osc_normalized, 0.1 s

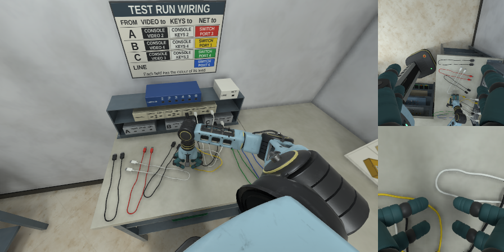R 385 -254 35, -11 9 -99, 62 79 0, 29, tips 19 -23 109, 19 22 109, -19 23 109, -19 -23 109. L 500 277 574, 0 0 -100, 91 -43 0, 112, tips 19 66 131, 19 -66 131, -19 -66 131, -19 66 131. Base. Head -38 45. Camera 118 -51 647, 56 -44 -71, -62 -79 0

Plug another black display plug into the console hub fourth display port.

[0.054, -0.009, 0.085, -0.010, -0.002, -0.042, 0.47, 0.000, 0.000, 0.000, 0.000, 0.000, 0.000, 0.000, 0.000, 0.000, 0.000, 0.000, 0.000, 0.000, 0.000, 0.000, 0.000, 0.000, 0.000, -1.00, 0.000, 0.000, 0.000, 0.000, 0.000, 0.000, 0.000, 0.000, 0.000, 0.000, 0.000, 0.000, 0.000, 0.000, 0.000, 0.000, 0.000]
